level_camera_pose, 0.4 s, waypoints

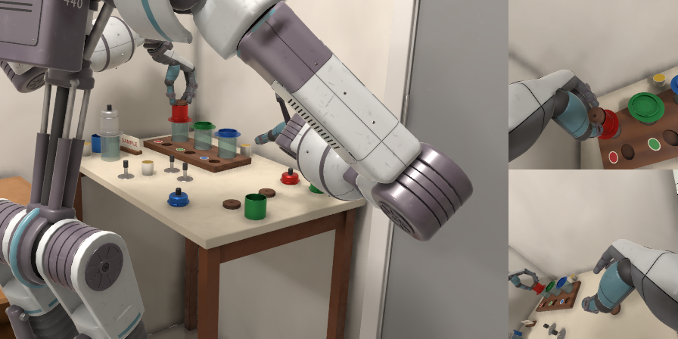R 68 410 1577, -58 38 72, 78 -1 63, 41, tips 21 16 154, 22 100 155, 8 55 93. L -221 421 2070, 2 100 -1, -66 1 -76, 36, tips 21 -26 153, 34 -83 155, 9 -83 154. Base. Camera 581, 1 30 95, 100 -4 0
R517603644442538572578499563041t500500500i500500500m500500500 L445605768502600499434501424036t500500500i500500500m500500500 B500500500

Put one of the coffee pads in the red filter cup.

R517603644442538572578499563042 L445605768502600499435501424038t500501500i500499500m500499500
